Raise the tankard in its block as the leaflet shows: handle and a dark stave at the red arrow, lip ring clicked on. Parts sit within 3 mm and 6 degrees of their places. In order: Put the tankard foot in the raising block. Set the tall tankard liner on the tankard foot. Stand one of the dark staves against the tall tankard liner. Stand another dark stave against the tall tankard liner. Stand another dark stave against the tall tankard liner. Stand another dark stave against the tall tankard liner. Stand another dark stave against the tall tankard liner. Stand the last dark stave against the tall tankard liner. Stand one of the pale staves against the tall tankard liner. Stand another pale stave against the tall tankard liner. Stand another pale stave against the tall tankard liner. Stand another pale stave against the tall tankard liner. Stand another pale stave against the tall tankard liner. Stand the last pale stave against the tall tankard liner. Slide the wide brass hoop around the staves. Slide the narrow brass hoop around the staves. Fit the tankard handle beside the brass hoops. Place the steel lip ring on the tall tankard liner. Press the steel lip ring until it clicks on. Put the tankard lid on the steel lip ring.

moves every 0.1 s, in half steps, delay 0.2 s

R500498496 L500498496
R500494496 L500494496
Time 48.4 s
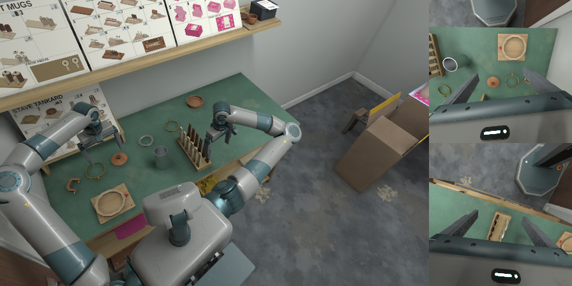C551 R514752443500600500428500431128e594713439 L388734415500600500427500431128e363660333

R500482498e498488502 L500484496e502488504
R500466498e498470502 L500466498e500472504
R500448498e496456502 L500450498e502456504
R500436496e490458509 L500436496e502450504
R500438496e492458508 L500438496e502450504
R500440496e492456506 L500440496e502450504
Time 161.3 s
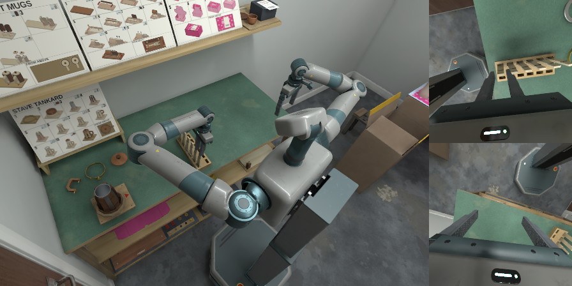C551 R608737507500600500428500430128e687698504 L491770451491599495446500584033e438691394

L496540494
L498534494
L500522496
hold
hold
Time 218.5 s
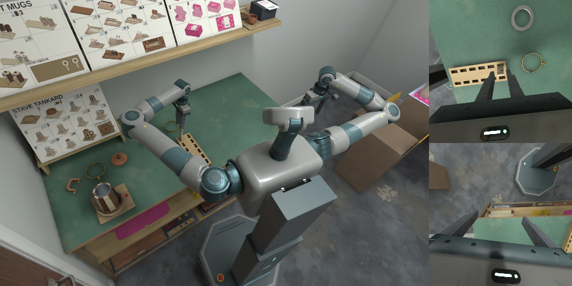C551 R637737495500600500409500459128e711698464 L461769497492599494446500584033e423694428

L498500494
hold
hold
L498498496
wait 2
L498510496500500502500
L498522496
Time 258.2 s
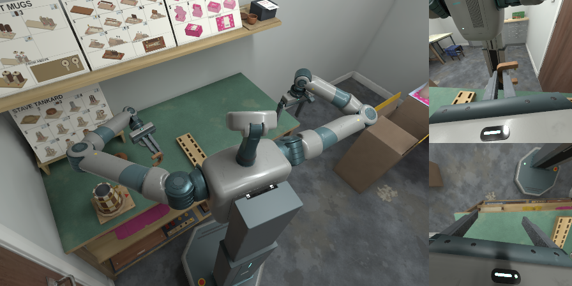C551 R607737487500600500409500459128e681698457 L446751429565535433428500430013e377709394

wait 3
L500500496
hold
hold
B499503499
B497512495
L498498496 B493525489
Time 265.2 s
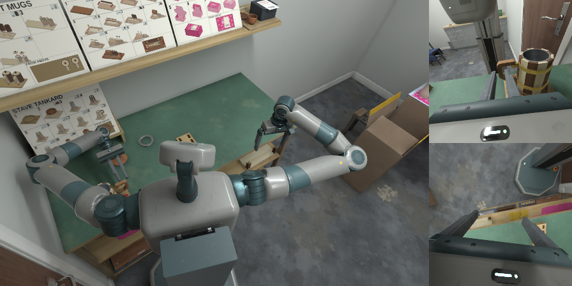C551 R577737438500600500403500476128e644698395 L396777413552539424418500443024e337718389

L395544594545490552500
L395544594547488551500
L410536581540488544500e494466496
L433528560532490532500e494474494
L458518536521494521500
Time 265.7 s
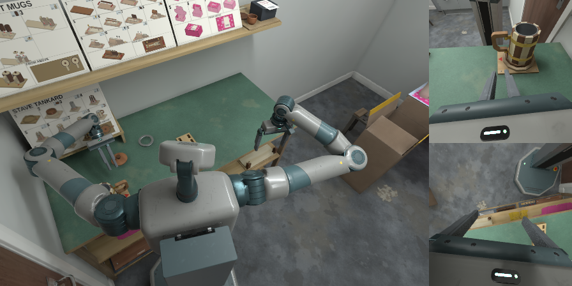C551 R577737438500600500403500476128e644698395 L376784432539572443423491436024e336711389

L479508517
hold
hold
hold
hold
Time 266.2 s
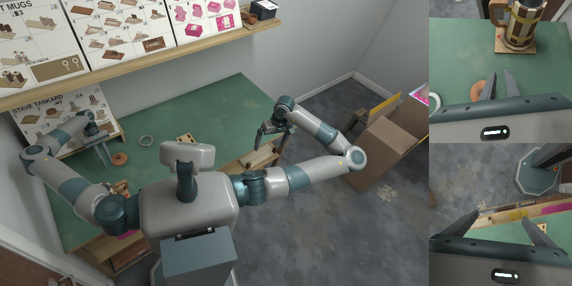C551 R577737438500600500403500476128e644698396 L368787439532583453427490432024e336709389

B501494500
B503483500
B506470500
B509459500
B511449500
B512441500
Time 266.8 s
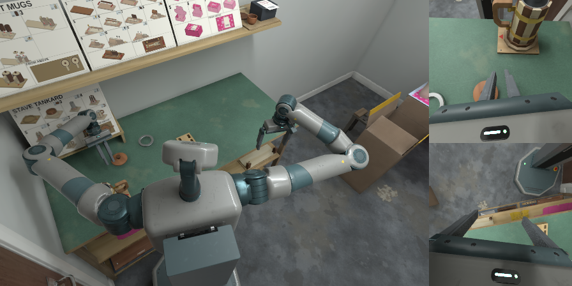C551 R583736441501600500403501475128e654698400 L375788442532583454427491432024e345709393

B513435500
B513433500
B513433499
B513436499
B512440500
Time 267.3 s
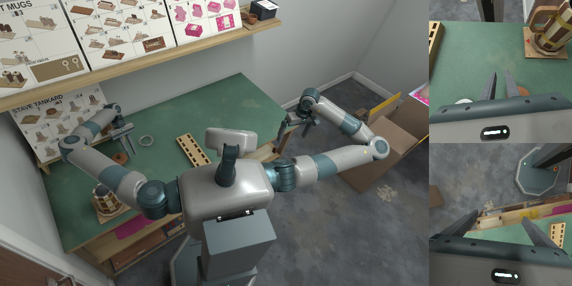C551 R613737456500600500403500476128e684698414 L405787456532583454427490432024e375709408

B510448500
B508457500
B507469500
B504481500
B502492500
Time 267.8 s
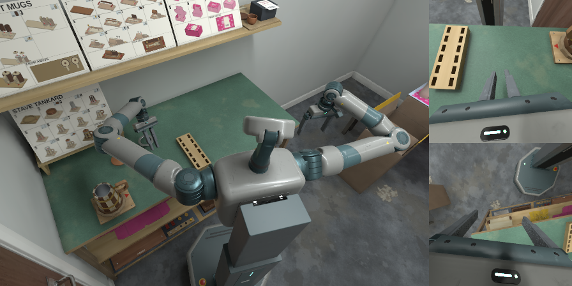C551 R639737468500600500403500476128e707698426 L431787469531583453427490433024e398709418

hold
hold
hold
hold
hold
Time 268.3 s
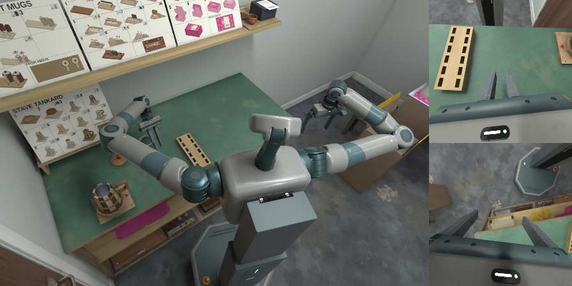C551 R641736469500600500403500476128e709698426 L432787470532583454427490432024e400709419

hold
hold
hold
L485504511506498506540
L468512530515496513540
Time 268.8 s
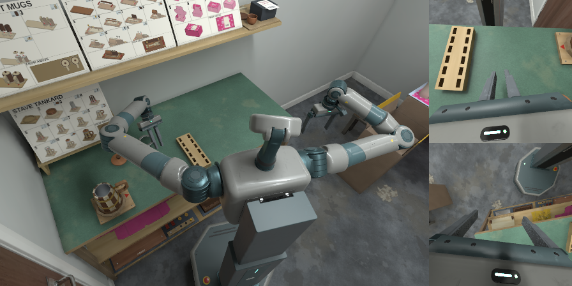C551 R641737469500600500403500476128e709698426 L433787470532583453427490433024e400709420

L435524560531490526540
L409534585544484538540
L389538602555480545540e487486481
L388536604555480545512
L407528587548484537500
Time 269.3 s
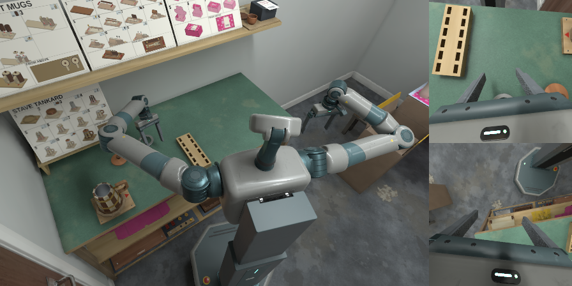C551 R641737469500600500403500476128e709698426 L422792481520594471433492426112e399707417

L431518562535490526500
L464510534521494515500
hold
L496500502
hold
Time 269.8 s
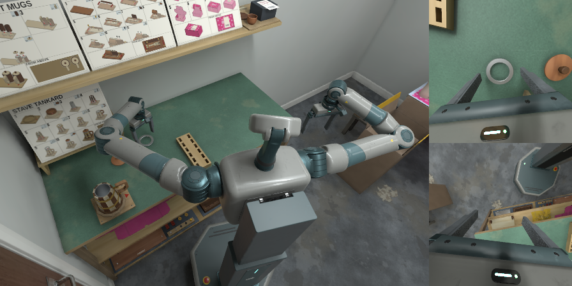C551 R641737469500600500403500476128e709698426 L406797496501600499441500419113e397707415

hold
L500510498
L502524500502500502500
L502538500
L502540500
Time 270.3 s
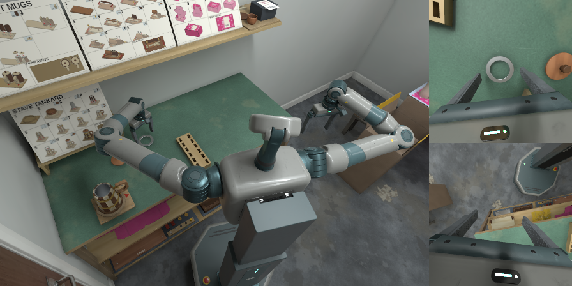C551 R641737469500600500403500476128e709698426 L406799496500600500441500419113e397708414

L500540498
L500534498
L500522498
hold
hold
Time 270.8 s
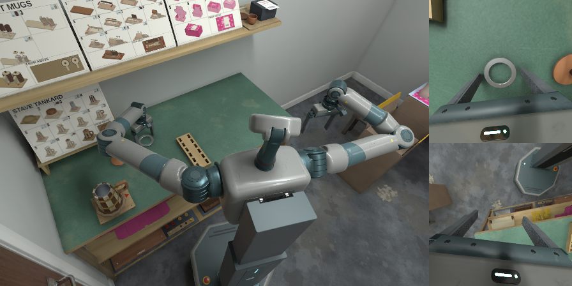C551 R641737469500600500403500476128e709698426 L406807496500600500441500419113e398712415

hold
L500498498500500500460
L500498498500500500460
L500498498500500500460
L500498498500500500490
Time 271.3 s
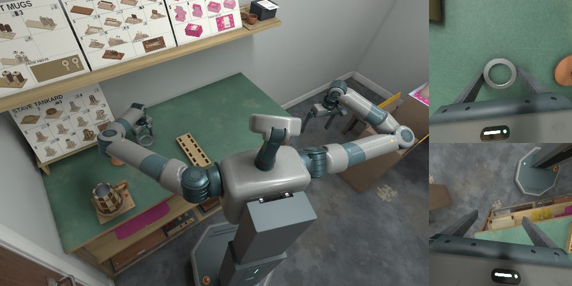C551 R641737469500600500403500476128e709698426 L406807496500600500441500419094e398712416

L500498498500500500490
L500498498500500500490
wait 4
L500480494e498486498
L497458484500498500500e491474490
L489434449500494500500
L481422407500488498500
L469416372500482498500
L464412356500480498500
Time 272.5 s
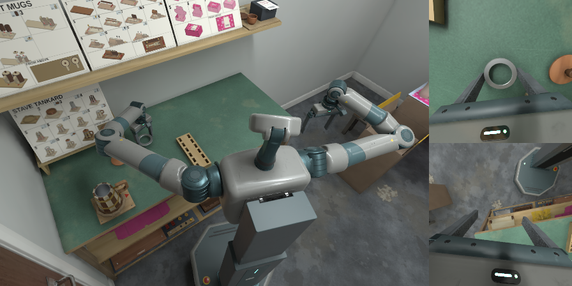C551 R641737469500600500403500476128e709697426 L405800492499600500443500418094e394706408

L464412350498478498500
L466410350498480498500
L466410350498478498500
L466412348498480498500
L465414346498478498500
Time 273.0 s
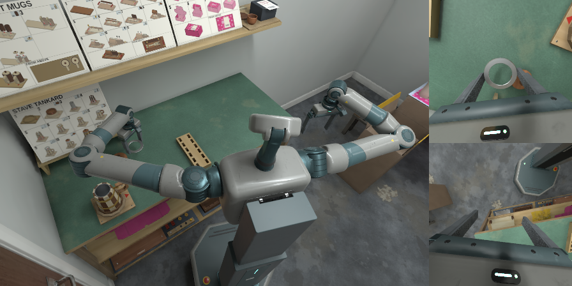C551 R641737469500600500403500476128e709698426 L397782462499600501456501410094e384700374

L465418344498478498500
L463424342498478500500
L463432338498478500500e530520352
Re498512508 L463448334498478500500e538532352
L461464332498476498500e548542353
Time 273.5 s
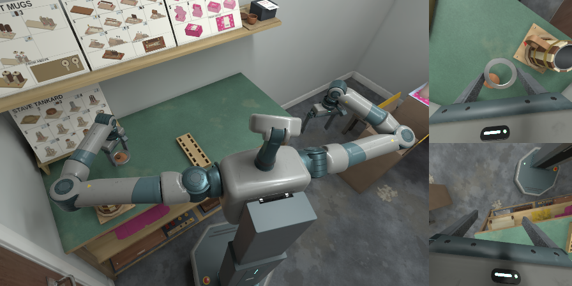C551 R641737469500600500403500476128e709698426 L389764429499600502471501404094e386700340

L461486336498476498500e555538365
L464508348498478498500e559534375
L474526387498484500500e549526407
L486536431e531516448
L496528472498496500500
